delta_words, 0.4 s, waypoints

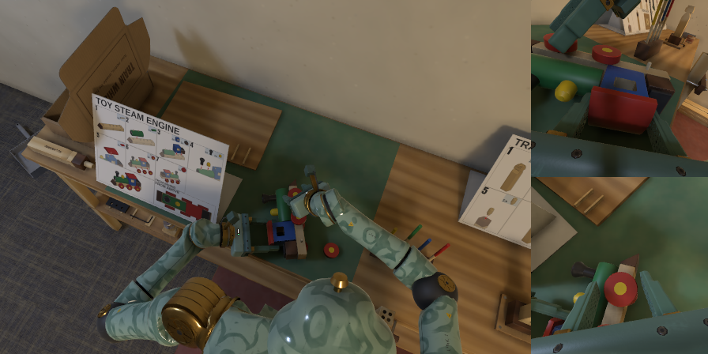R 75 1044 487, -34 77 54, 84 0 54, 55. L 9 1094 380, 96 28 9, 10 0 -100, 67. Base. Camera 1131, -1 89 46, 100 1 0

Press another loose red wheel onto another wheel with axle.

R up 12 near 1 tipaway 0 L right 0 ccw 1 close 10 B500500500
